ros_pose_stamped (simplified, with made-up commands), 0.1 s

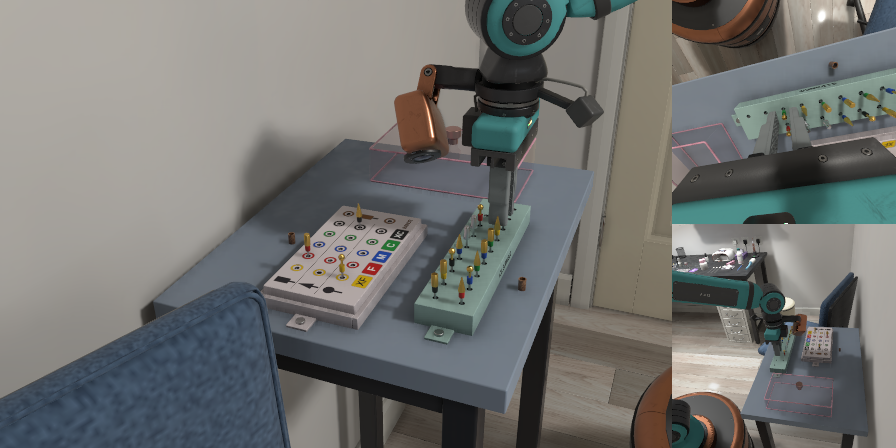R 380 359 50, 0 0 -100, -32 95 0, 17. Camera -24 1024 442, 63 -62 -47, -72 -69 -5
pose: {position: {x: 0.3805, y: 0.3594, z: 0.0496}, orientation: {x: 0.163, y: -0.987, z: 0.001, w: 0.001}}
gripper: {position: 0.0168}

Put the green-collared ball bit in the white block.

pose: {position: {x: 0.3803, y: 0.3590, z: 0.0447}, orientation: {x: 0.163, y: -0.987, z: 0.000, w: 0.000}}
